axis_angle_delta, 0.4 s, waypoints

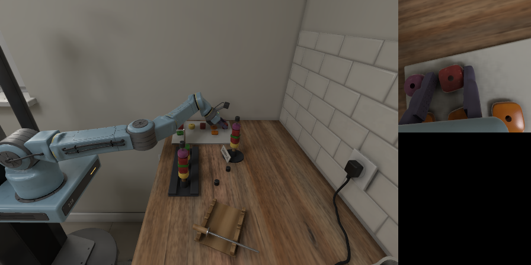R 801 325 29, 74 0 -67, 0 -100 0, 40. Camera 669 -560 503, 0 87 -50, 100 0 1

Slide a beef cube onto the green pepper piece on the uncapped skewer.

position: 0.0 -0.1 0.0; rotation: 0.24 0.15 0.96 0.1; gripper: 2.6
